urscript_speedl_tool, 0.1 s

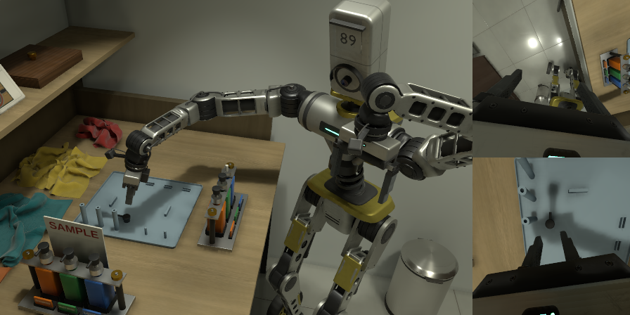R -308 870 1073, -22 98 1, 1 0 100, 36. L 277 533 723, 0 100 0, -67 0 74, 110. Base. Camera 977, 2 55 83, 100 -4 0

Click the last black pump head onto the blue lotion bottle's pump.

speedl(in_tool([0.023, 0.000, 0.138, 0.00, 0.07, -0.03]), a=5) # right
rq_move(172) # right
speedl(in_tool([0.000, 0.000, 0.000, 0.00, 0.00, 0.00]), a=5) # left
rq_move(0) # left
set_base([0.000, 0.000, 0.00])
